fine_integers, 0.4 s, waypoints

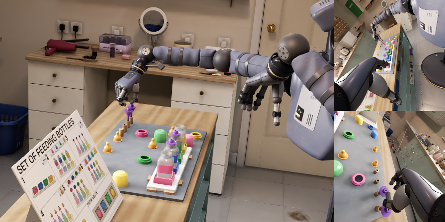R 546 -601 101, 0 1 -100, 86 51 0, 12, tips 17 28 106, 17 66 108, 7 44 74, -10 40 66, -21 39 59. L 371 199 342, 0 0 -100, -9 100 0, 96, tips 15 12 123, 21 -106 124, 4 -106 125, -13 -107 122, -28 -104 102. Camera 1022 1429 784, -29 -91 -32, -96 28 7
54595,-60085,10094,-15567,-27249,-95,1157,1721,2808,10610,1734,6576,10799,670,4353,7356,-975,4002,6589,-2131,3914,5917,37055,19944,34188,-1390,31347,-39,9600,1508,1198,12309,2108,-10568,12423,399,-10622,12529,-1253,-10687,12155,-2814,-10439,10221

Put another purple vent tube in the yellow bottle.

54551,-60204,9862,-15600,-27268,-7,1158,1718,2801,10611,1723,6559,10799,669,4342,7324,-978,4009,6551,-2110,3954,5889,37025,19991,34189,-1388,31351,-44,9600,1508,1198,12309,2108,-10568,12423,399,-10622,12529,-1253,-10687,12155,-2814,-10439,10221
